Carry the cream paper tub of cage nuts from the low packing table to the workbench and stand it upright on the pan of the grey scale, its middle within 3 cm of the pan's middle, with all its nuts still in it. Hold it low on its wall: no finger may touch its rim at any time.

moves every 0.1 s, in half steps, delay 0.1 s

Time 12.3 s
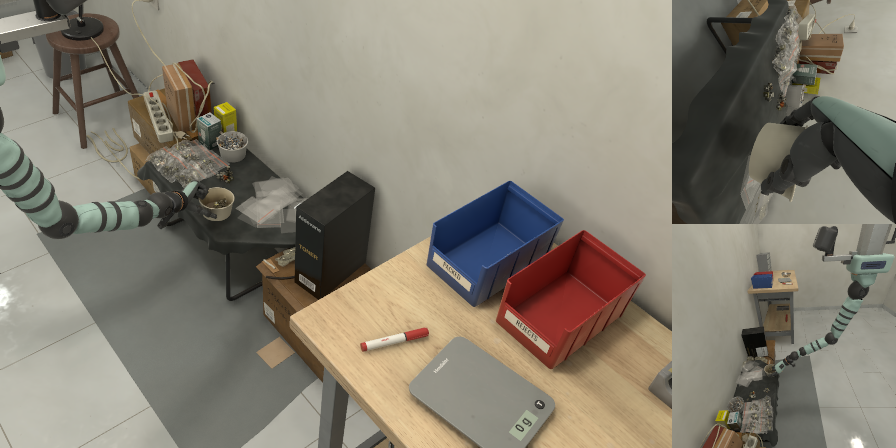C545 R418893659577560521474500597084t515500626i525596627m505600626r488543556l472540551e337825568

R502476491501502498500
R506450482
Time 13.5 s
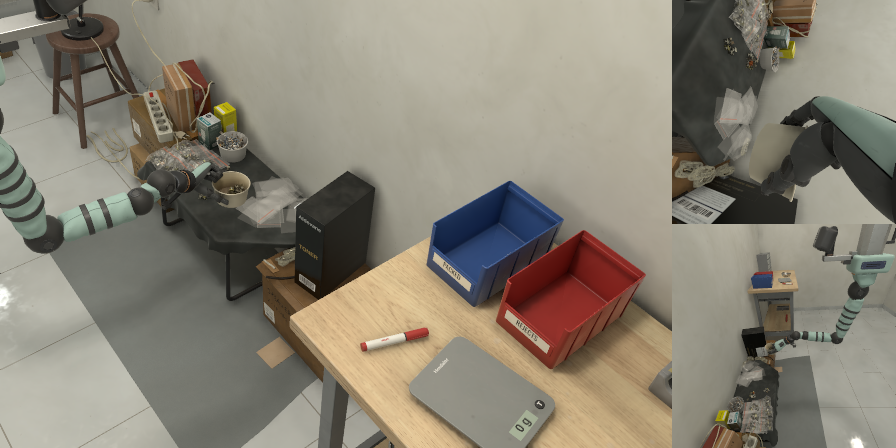C545 R435853634581558507492499600084t515500626i525596627m505600626r488543556l472540551e331828558

R549424441500514500500
R550426440501512498500
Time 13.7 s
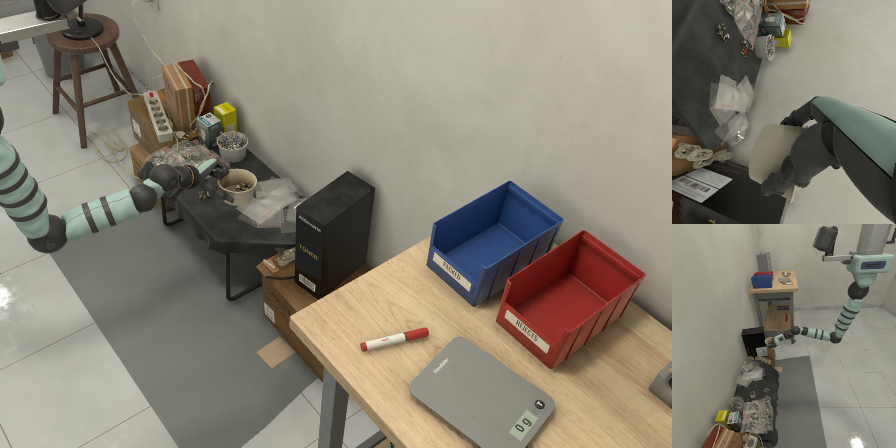C545 R440844627581558502498500600084t514499625i525595627m505599626r488543556l472540551e333827558

R551428441501512498500t501524501i501495501m500488500
R550428440500514500500
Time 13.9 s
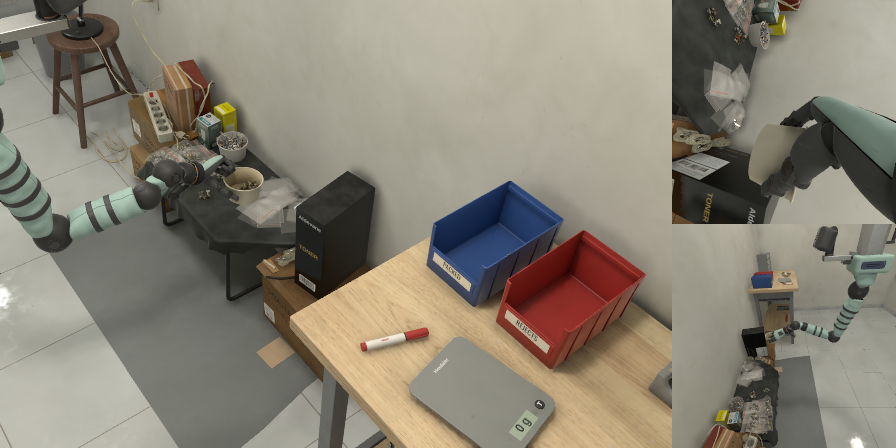C545 R446836620582558499502499600084t514498625i525595627m505599626r488543556l472540551e337826558

R551428438500514500500
R554430438500514500500
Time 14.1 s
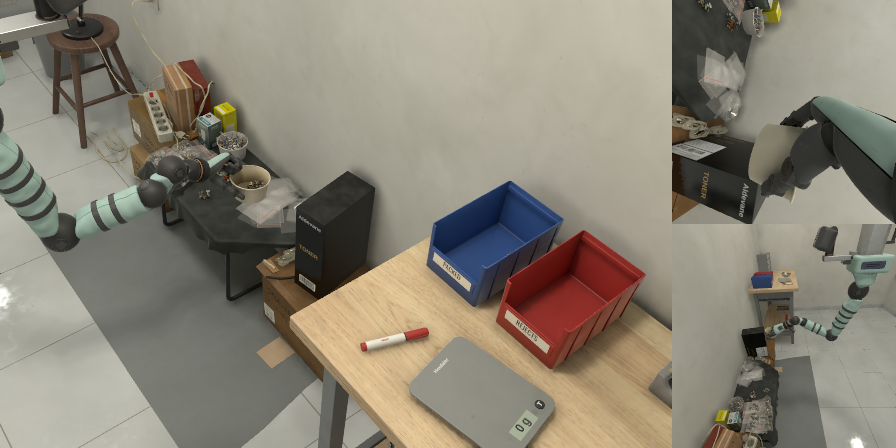C545 R451828613581558494507499600084t514498625i525594628m505599626r488543556l472540551e343825558

R555432436500514500500
R555432436498512499500
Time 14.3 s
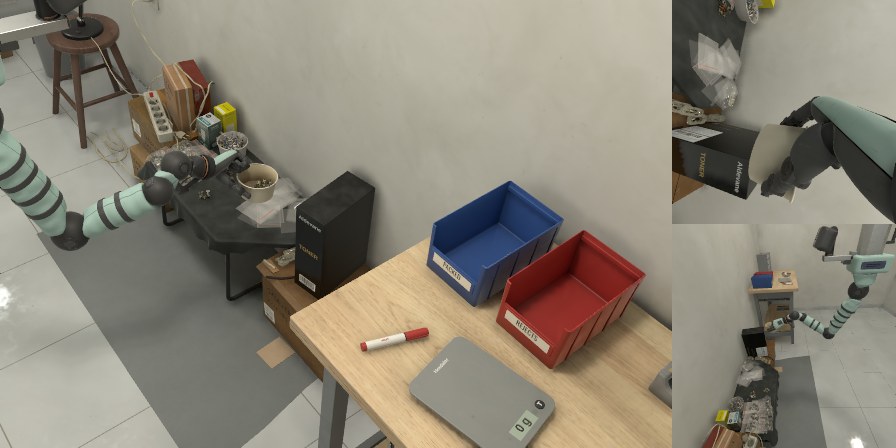C545 R457821606581558490513499599084t514498625i525595628m505599626r488543556l472540551e350823557

R553434435498512499500
R553436435500514500500
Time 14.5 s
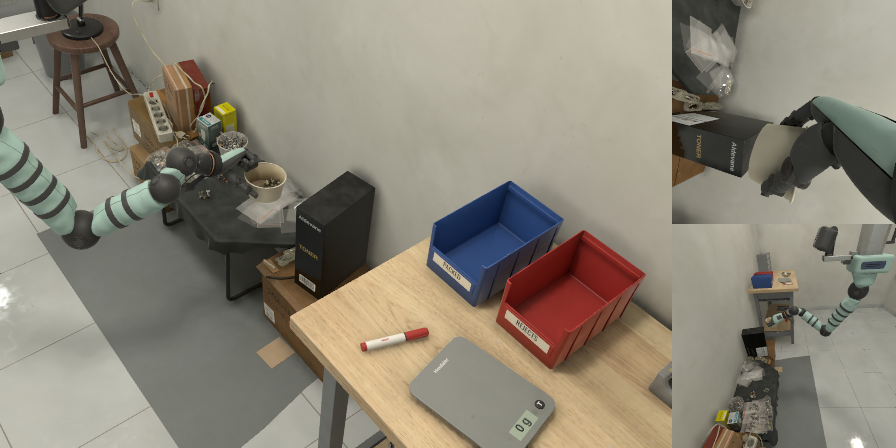C545 R463813599581558486517499598084t514498625i525595627m505599626r488543556l472540551e357820555

R556438435500514500500
R557438433500512500500
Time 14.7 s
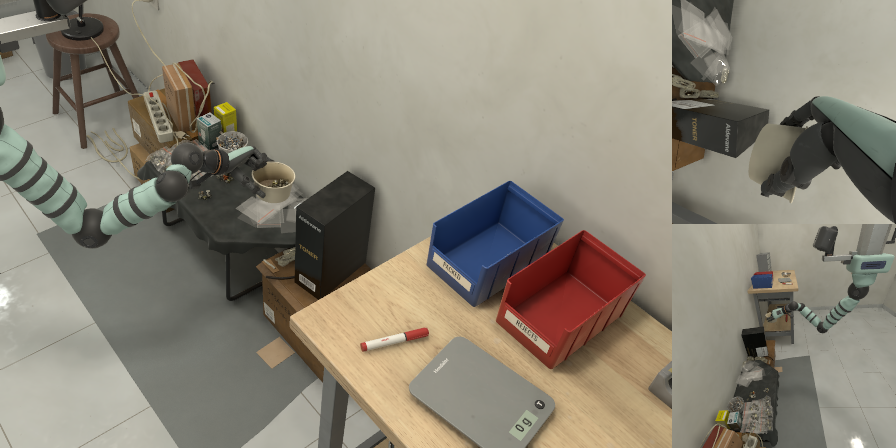C545 R469806591580558482522499597084t514498625i525595627m505599626r488543556l472540551e365816553

R557440433500512500500
R556440432500514500500
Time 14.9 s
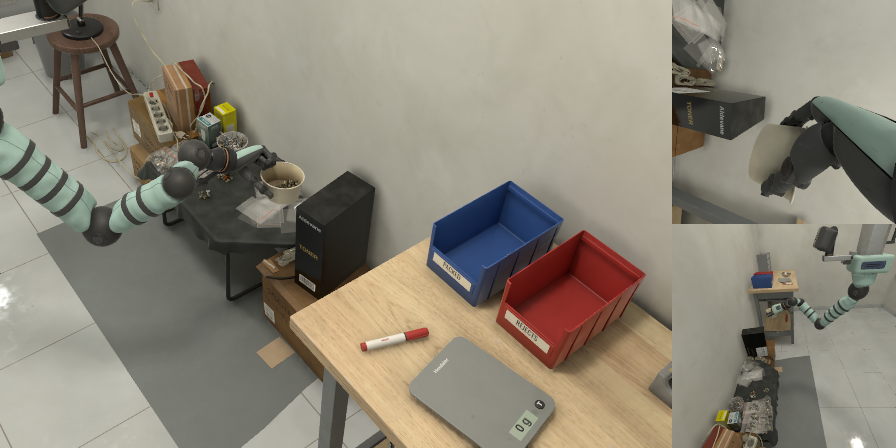C545 R475799584579558478527499596084t514498625i525595627m505599626r488543556l472540551e373811550

R554442431500514500500
R554442428500512500500
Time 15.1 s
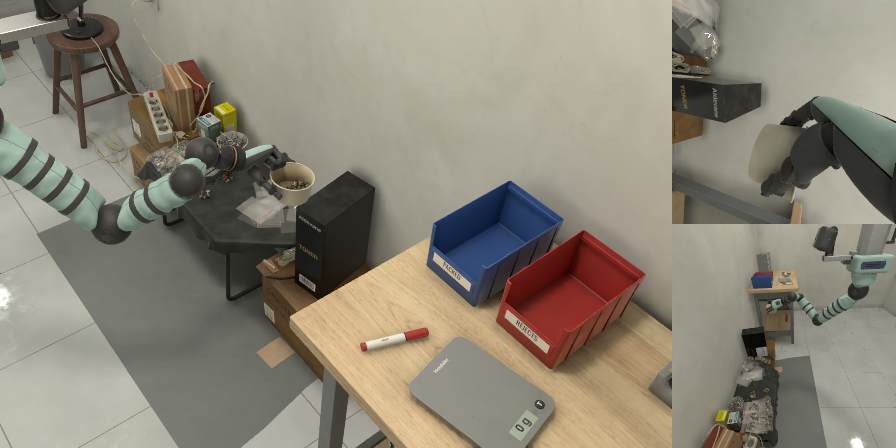C545 R481793576577558474532499595084t514498625i525595627m505599626r488543556l472540551e380806547

R551442425500512500500
R547442423500514500500
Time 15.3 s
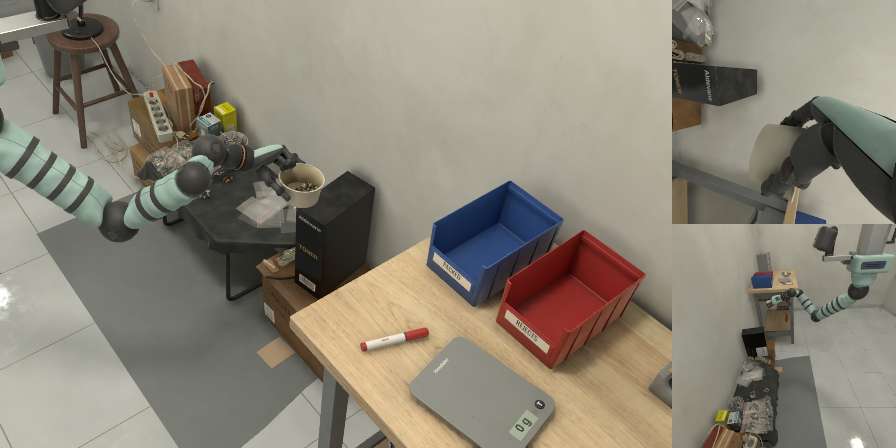C545 R487787568576558471537499593084t514498625i525595627m505599626r488543556l472540551e385800543

R544446421500514500500
R543448419498512499500t502524501i501495501m499488500
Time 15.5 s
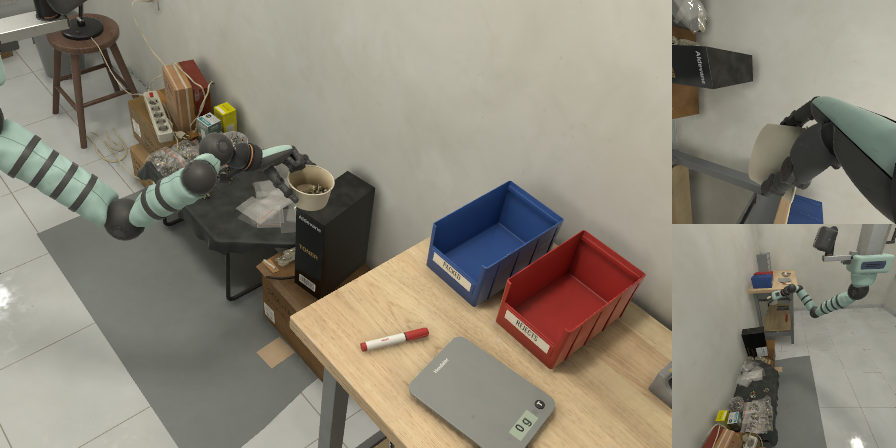C545 R493780559574558467541499591084t514498625i525595627m505599626r488543556l472540551e390793539

R540448415498514499500
R539448414500514500500
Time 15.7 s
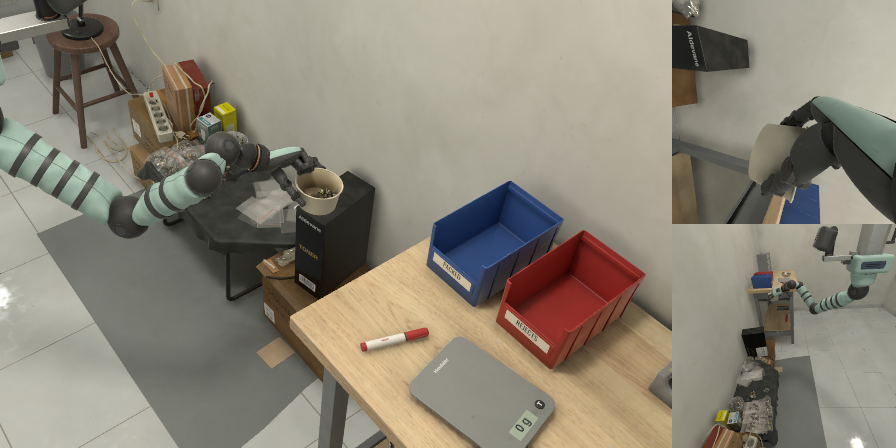C545 R498775550573558463546500589084t515498625i525595627m505599626r488543556l472540551e394788535

R534450413500514500500
R532452409498514499500i501494501m499488500
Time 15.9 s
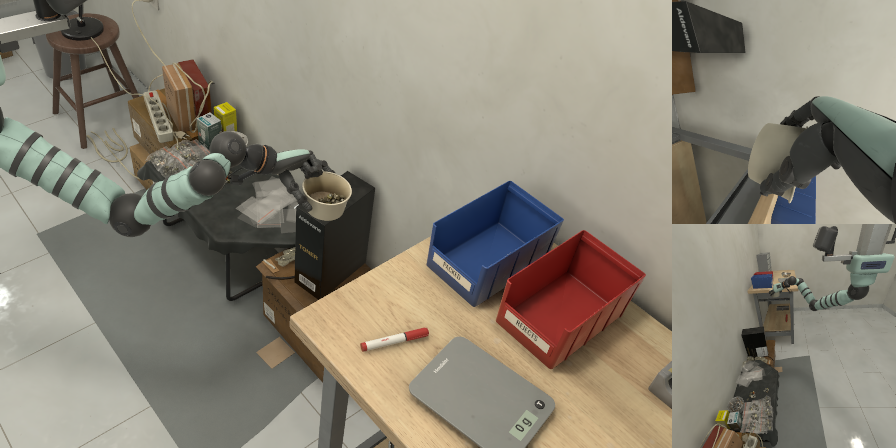C545 R502769540570558459550500586084t516499625i525595627m505599627r488543556l472540551e397782531

R530454410498514499500i501494501m499488500
R526454408498514499500i501494501m499488500
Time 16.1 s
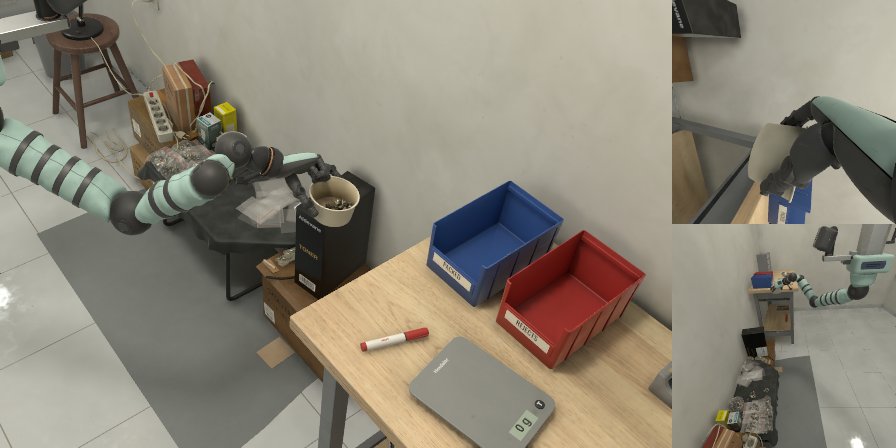C545 R505764530568558455555500584084t516499625i525595627m505599627r488543556l472540551e399776527

R525456406498514499500t500524501i501495501m499488500
R522460407501514498500i501495501m499488500
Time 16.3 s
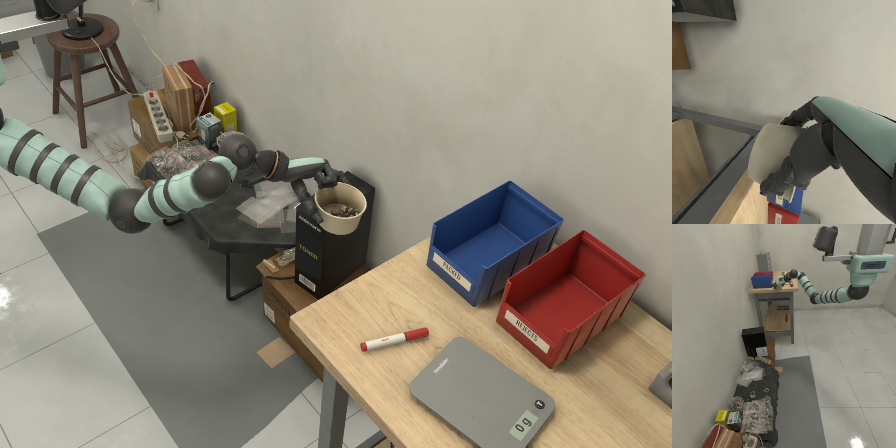C545 R508759519565558452559500580084t516498625i525595627m505599627r488543556l472540551e400770523

R518462412501514498500i501495501m499488500
R517464418498512499500i501495501m499487500
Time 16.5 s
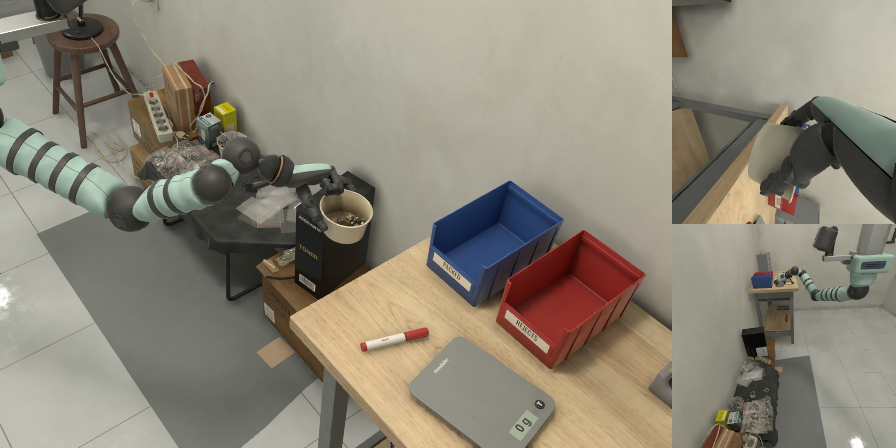C545 R511755509563558449564500577084t516499625i525595627m505599627r488543556l472540551e401765519

R515470434498510499500i501495501m499487500
R511478448498508499500i501494501m499487500
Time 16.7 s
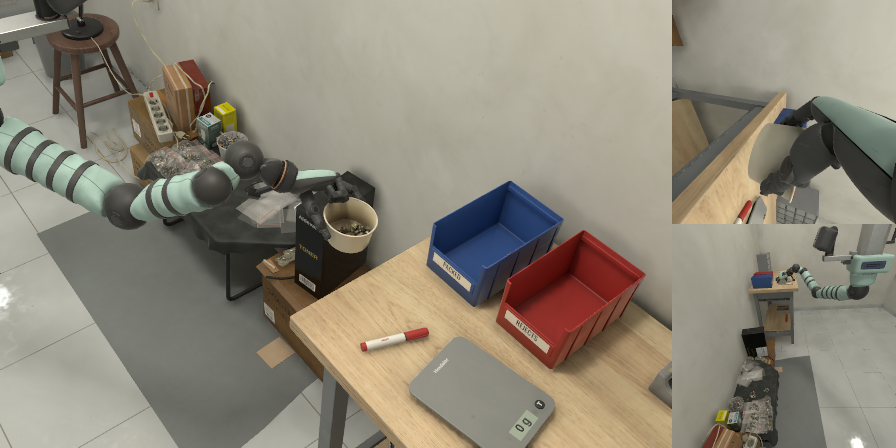C545 R513751499560558446567500574084t516499625i525595627m505599627r488543556l472540551e401760515

R505488474t499523501i501495501m499487500
Ri501494501m499487500
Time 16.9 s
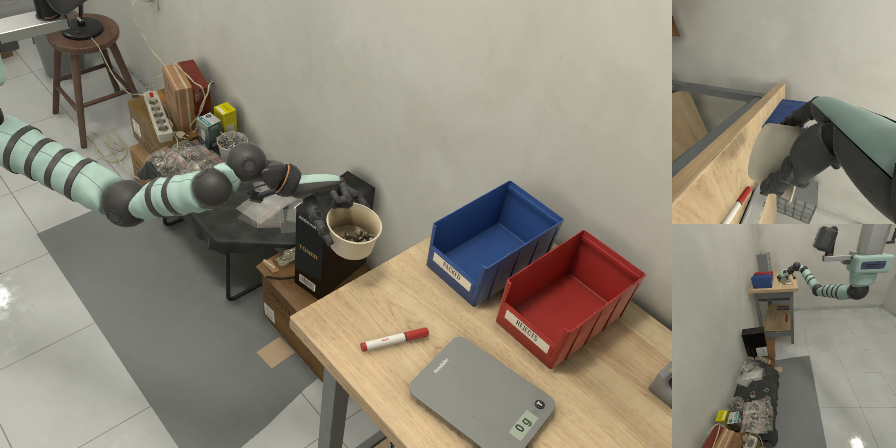C545 R514748493559558444569500572084t516499625i525595627m505599627r488543556l472540551e402756513

R500498500i501495501m499488500
Ri501495501m499488500
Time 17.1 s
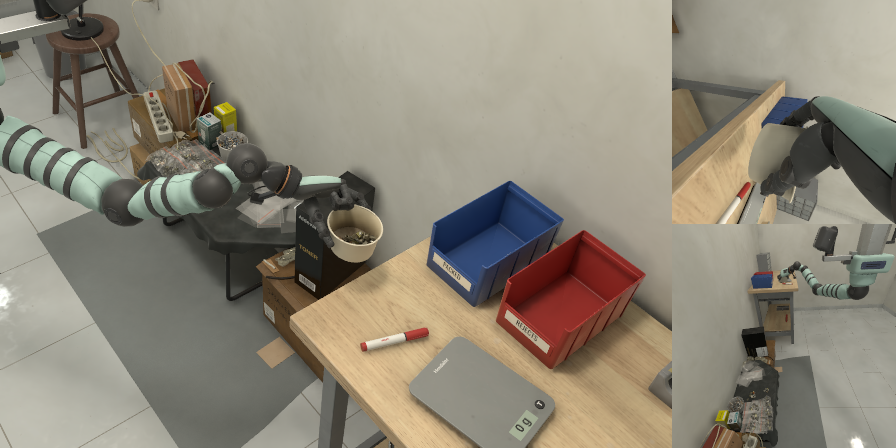C545 R514748492559558443570500572084t515499625i525595627m505599627r488543556l472540551e401756513

Ri501495501m499488500
Ri501495501m499487500 B500495500
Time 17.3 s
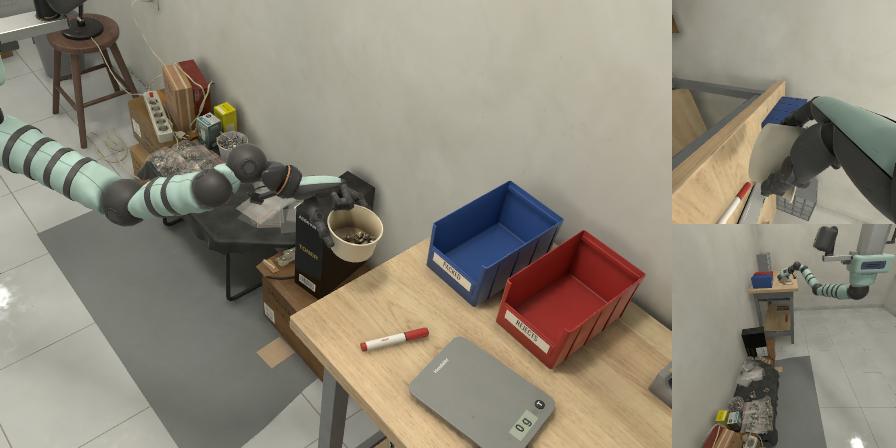C545 R514748492559558443570500572084t515499625i525595627m505599627r488543556l472540551e401756513

Rt501523501i501495501m499487500 B501485500
Ri501495501m499487500 B502474500
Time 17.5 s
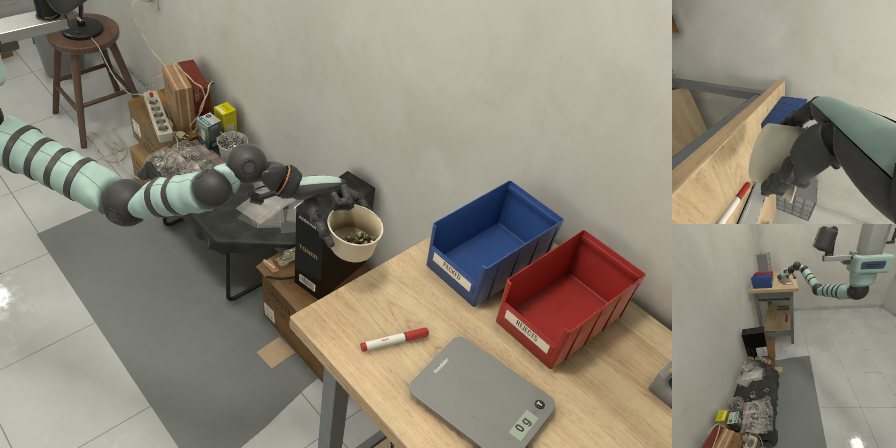C545 R514748492559558443570500572084t515499625i525595627m505599627r488543556l472540551e402756512

Ri501495501m499487500 B503463500
Ri501495501m499487500 B504454500
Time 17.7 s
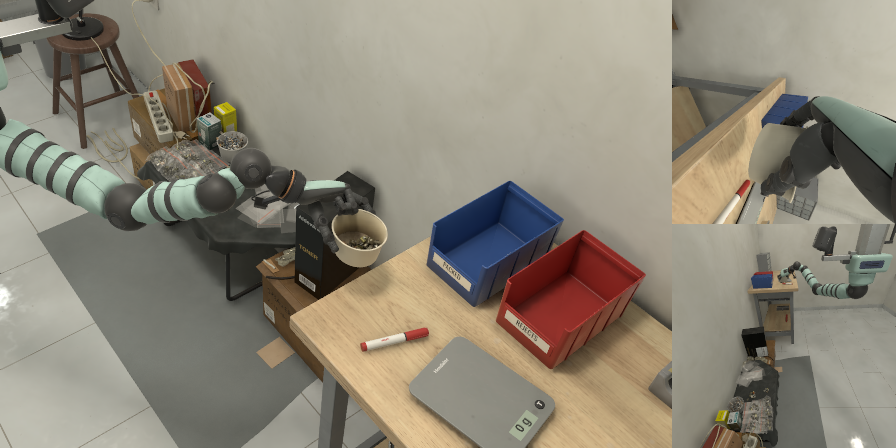C545 R517748488559558443570500572084t515499625i525595627m505599627r488543556l472540551e405756508

Ri501495501m499487500 B504447500
Ri501495501m499487500 B505442500
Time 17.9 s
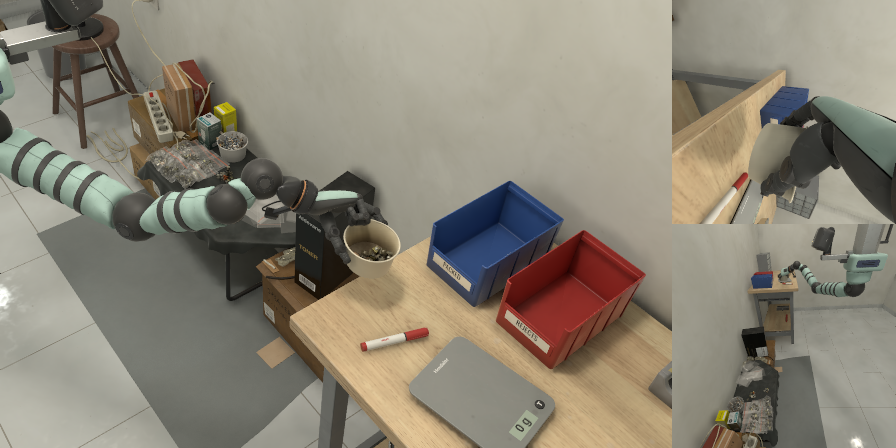C545 R523748480559558443570500572084t515499625i525595627m505599627r488543556l472540551e411756500

Ri501495501m499487500 B505438500
Ri501495501m499487500 B505436500
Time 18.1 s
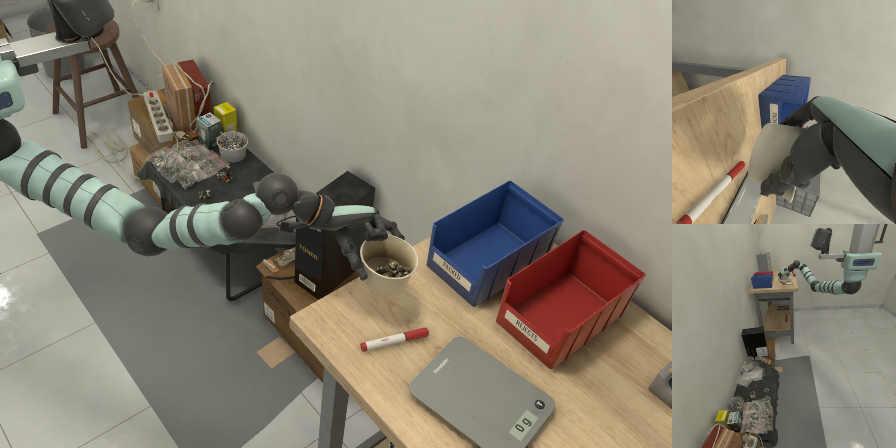C545 R531748469559558443570500572084t515499625i525595627m505599627r488543556l472540551e419756490

Ri501495501m499487500 B505435500
Ri501495501m499487500 B505436500
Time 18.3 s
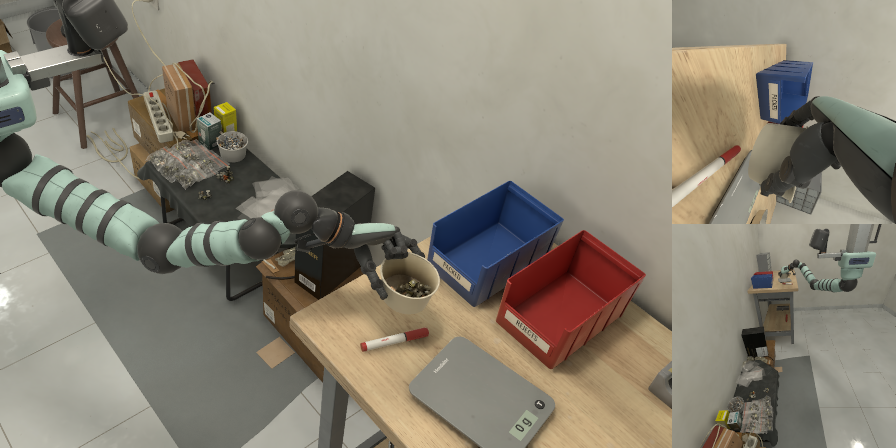C545 R540748458559558443570500572084t515499625i525595627m505599627r488543556l472540551e428756479

Ri502495501m499487500 B505439500
Ri502495501m499487500 B505443500
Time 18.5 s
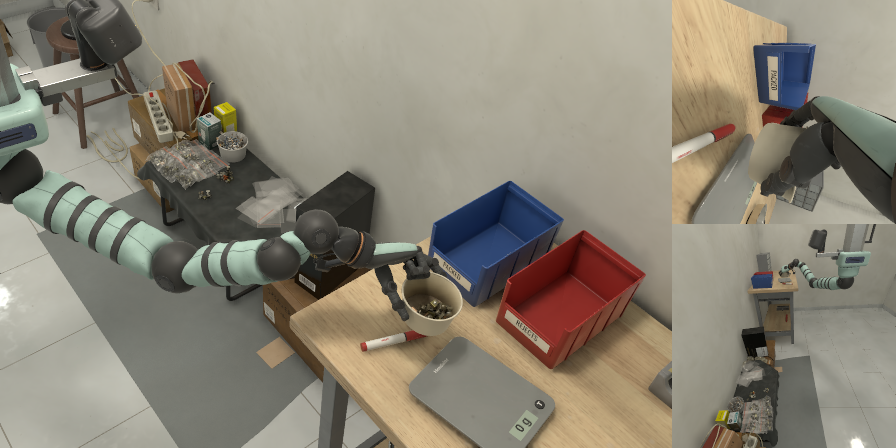C545 R549748446559558443570500572084t515499625i525595627m505599627r488543556l472540551e436756467

Ri502495501m499487500 B504450500
Ri502495501m499487500 B504458501
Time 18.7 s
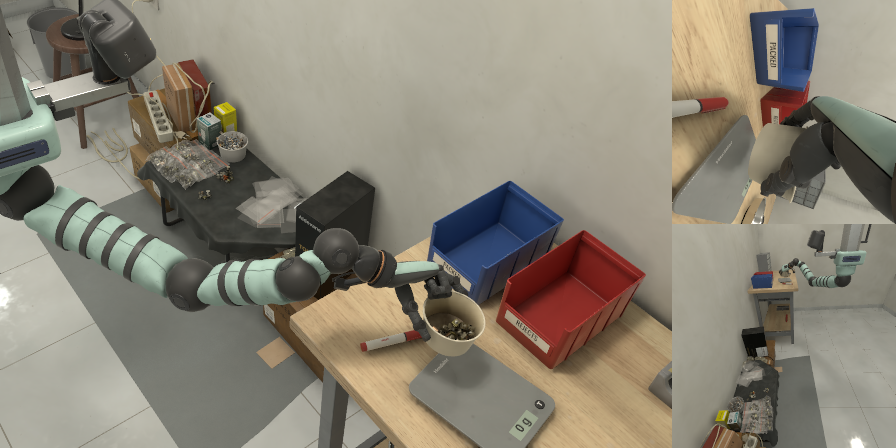C545 R557748436559558443570500572084t515499625i525595627m505599627r488543556l472540551e444756457

Ri502495501m499487500 B503467500
Ri502495501m499487500 B502477500
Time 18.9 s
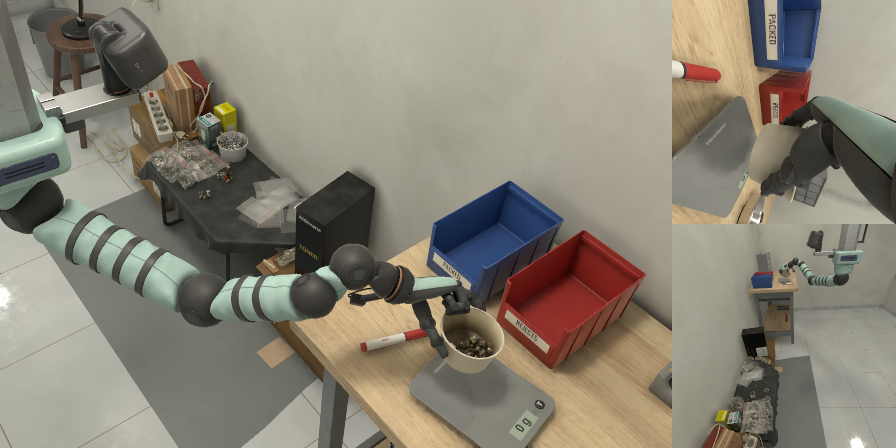C545 R563748428559558443570500572084t515499625i525595627m505599627r488543556l472540551e451756449

Rt500523501i502495501m499487500 B501488500
Ri502495501m499487500
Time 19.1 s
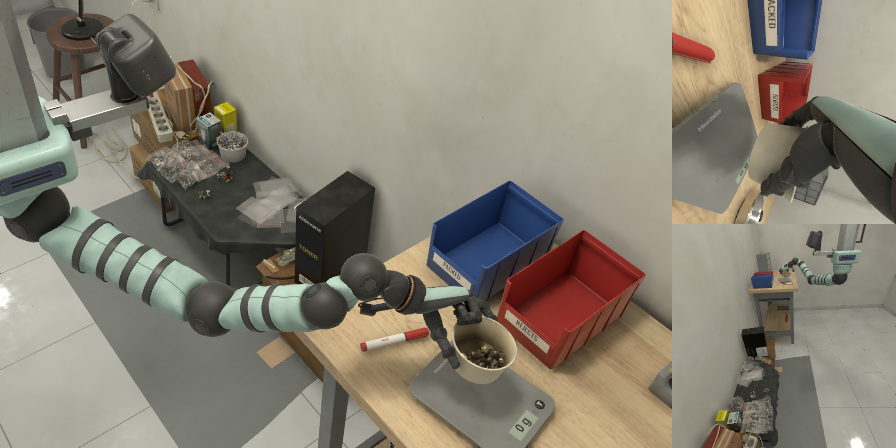C545 R567748423559558443570500572084t515499625i525595627m505599627r488543556l472540551e454756444

Ri502495501m499487500
Ri502495501m499487500
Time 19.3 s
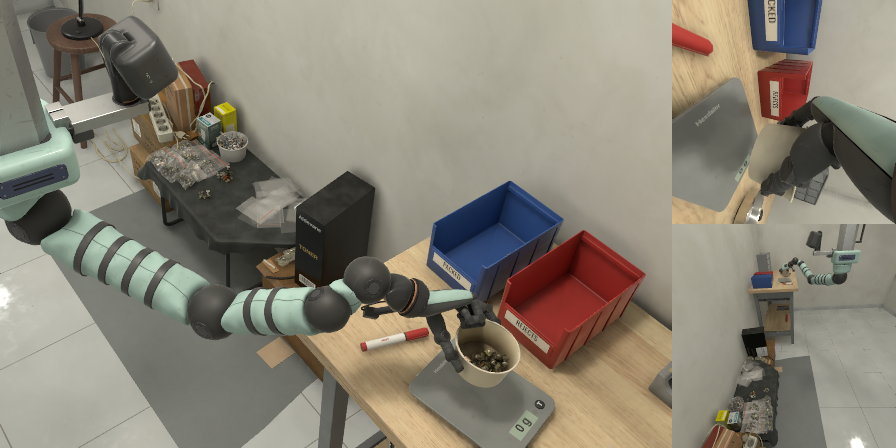C545 R567748423559558443570500572084t515499625i525595627m505599627r488543556l472540551e455756444

Ri502495501m498487500
Ri502495501m498487500
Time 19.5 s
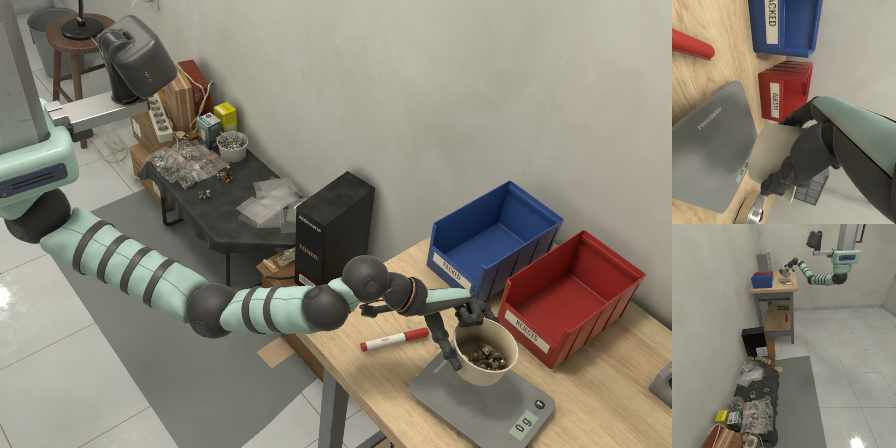C545 R567748423559558443570500572084t515499625i525595627m505599627r488543556l472540551e454756444

Ri502495501m498487500
Ri502495501m498487500
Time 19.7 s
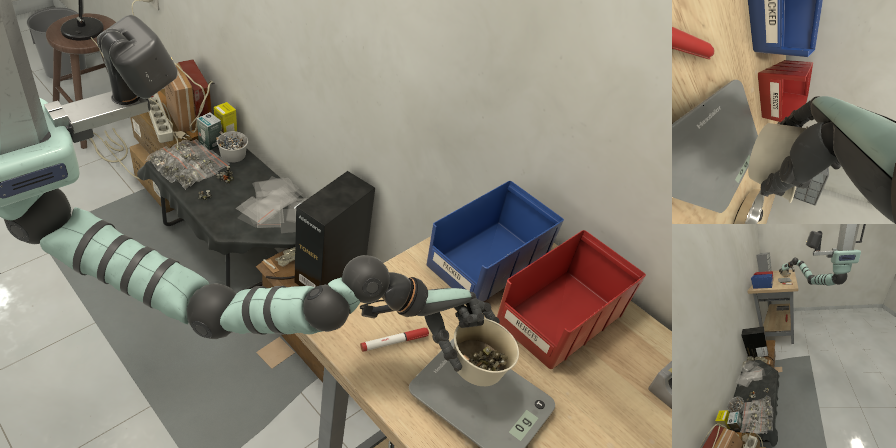C545 R567748423559558443570500572084t515499625i525595627m505599627r488543556l472540551e454756444

Ri502495501m498487500
Ri502495501m498487500
Ri502495501m498487500
R501506498i502495501m498487500
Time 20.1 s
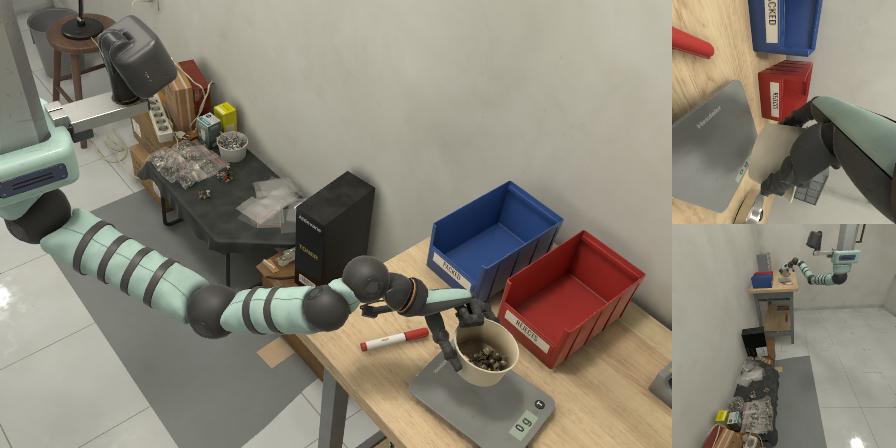C545 R567748423559558443570500572084t515499625i525595627m505599627r488543556l472540551e454756444

R502520497i502495501m498487500
R502532494i502495501m498487500
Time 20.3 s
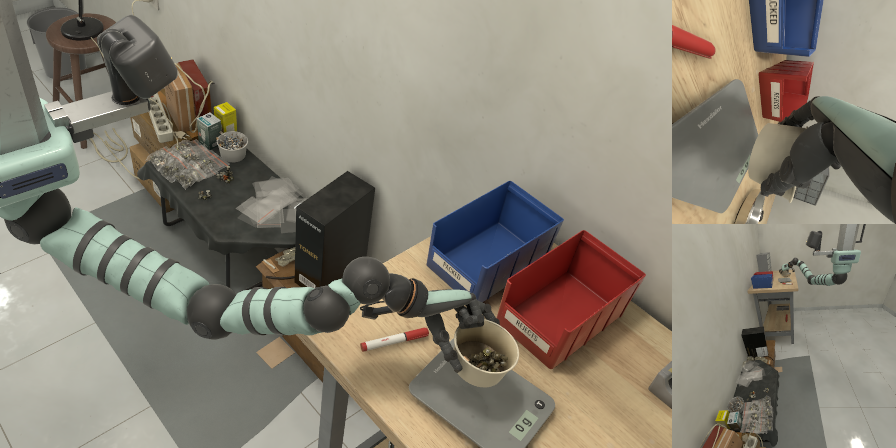C545 R567749423559558443570500572084t515499625i525595627m505599627r488543556l472540551e454756444

R503540492498500499500i502495501m498487500
R503544492i502495501m498487500
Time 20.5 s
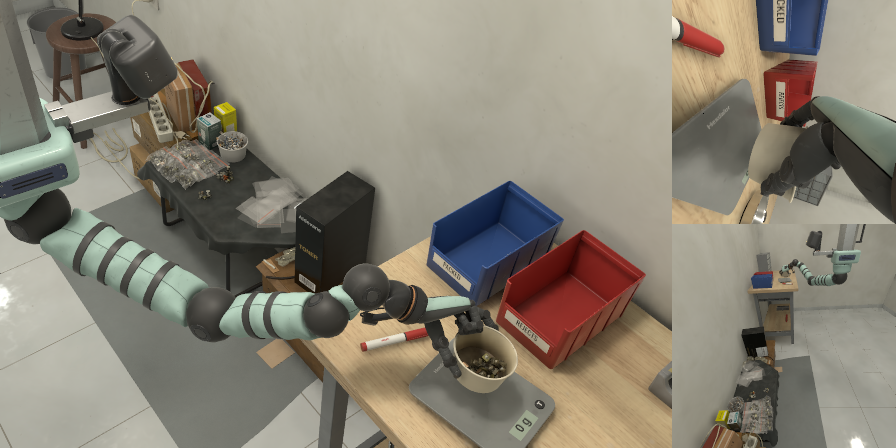C545 R567753422559558443570500572084t515499625i525595627m505599627r488543556l472540551e454758444

R502542494i502495501m498487500
R501536496i502495501m498487500
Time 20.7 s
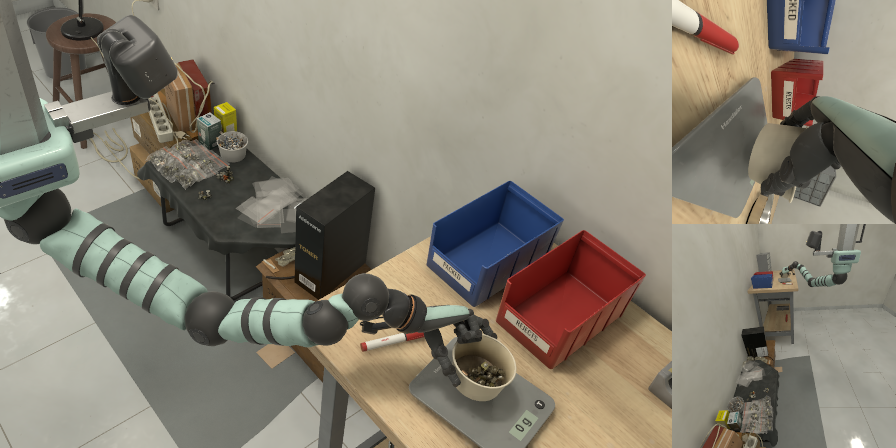C545 R568758421559557443570500572084t515499625i525595627m505599627r488543556l472540551e453762445

R501530498i502495501m498487500
R500524500i502495501m498487500
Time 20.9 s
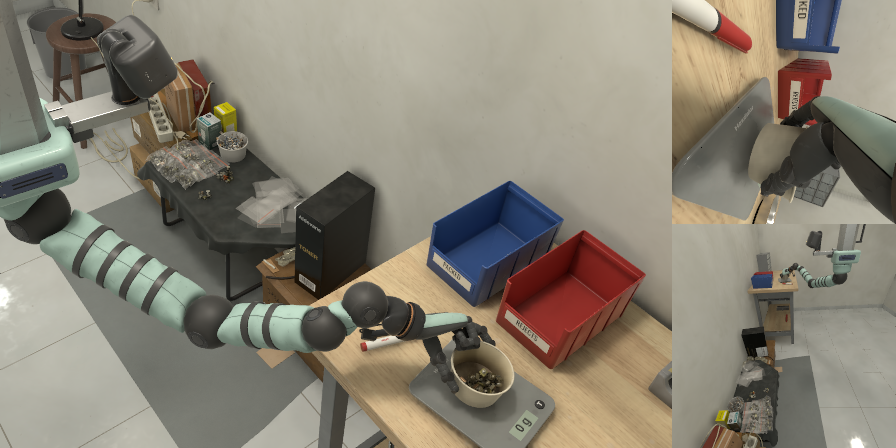C545 R568762421559557443570500572084t515499625i525595627m505599627r488543556l472540551e452765445

R500518500i502495501m498487500
R500510500i502495501m498487500
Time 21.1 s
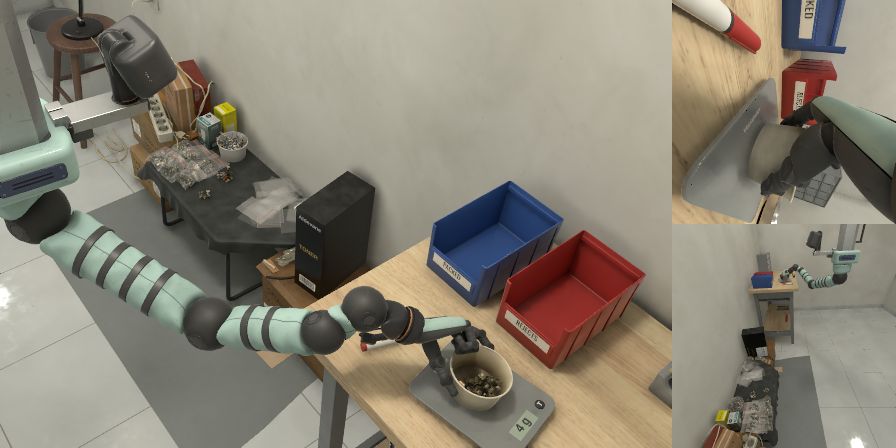C545 R568765421559557443570500572084t515499625i525595627m505599627r488543556l472540551e451767445

R500504500t501523501i502495501m498487500
Rt502523501i502495501m498487500
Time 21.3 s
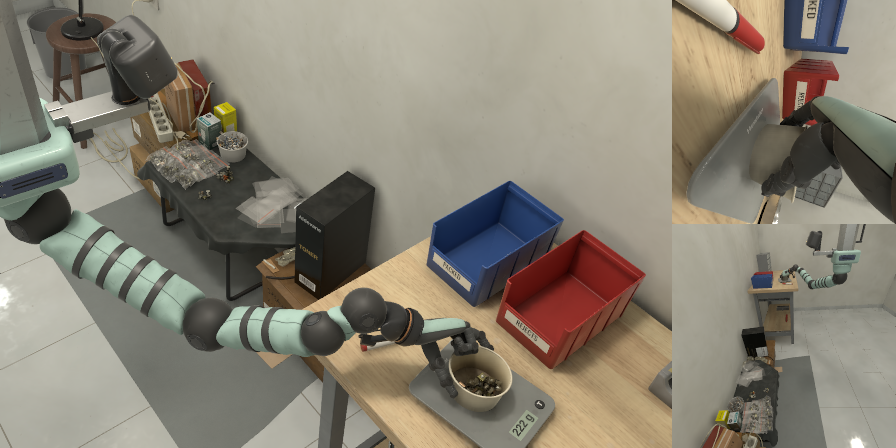C545 R568765421559557443570500572084t514499625i525595627m505599627r488543556l472540551e451768446

Ri502495501m498487500
Ri502495501m498487500
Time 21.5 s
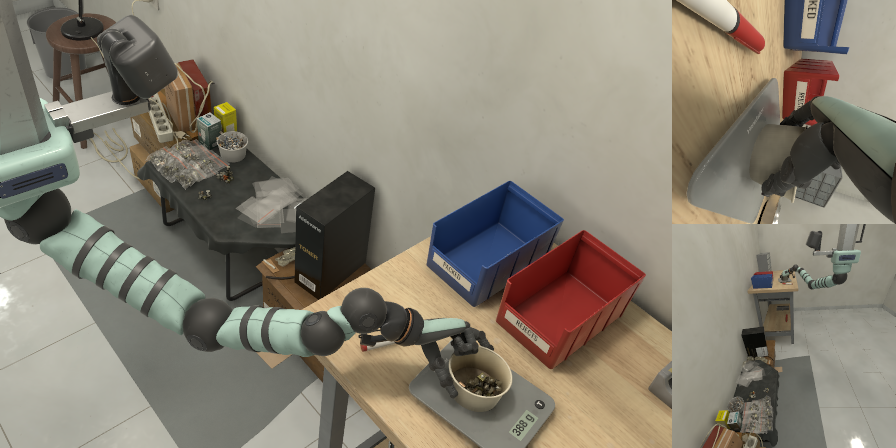C545 R568765421559557443570500572084t514499625i525595627m505599627r488543556l472540551e451768446

Rt501513501i501497500m499493500
R500504500t500501500i500499500m500499500
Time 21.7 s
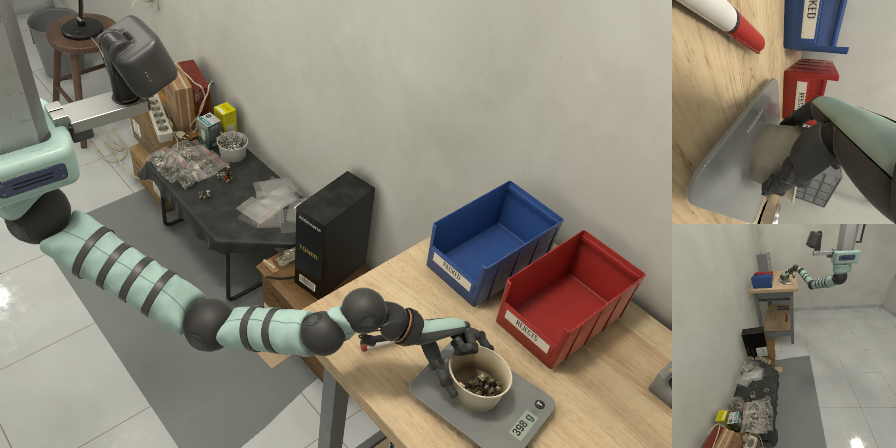C545 R568765421559557443570500572084t514499625i525595627m505599626r488543556l472540551e451768446

Rt500499500i500501500m500501500
R497502500
